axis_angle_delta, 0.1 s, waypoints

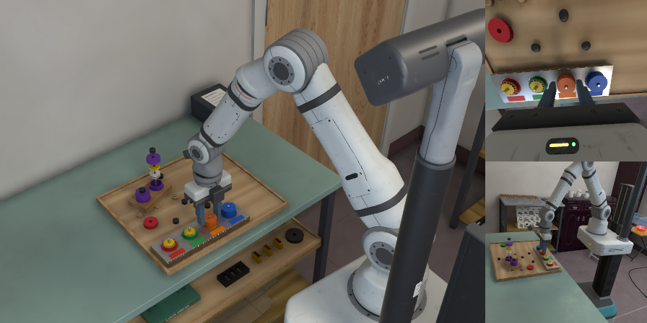R 517 154 56, 0 0 -100, 8 -100 0, 39. Base. Camera -476 750 1161, 64 -45 -63, -57 -82 0

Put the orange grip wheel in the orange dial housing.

position: 0.0 0.0 0.0; rotation: -0.88 0.12 -0.46 0.3; gripper: 4.6
base: -0.1 0.0 0.0
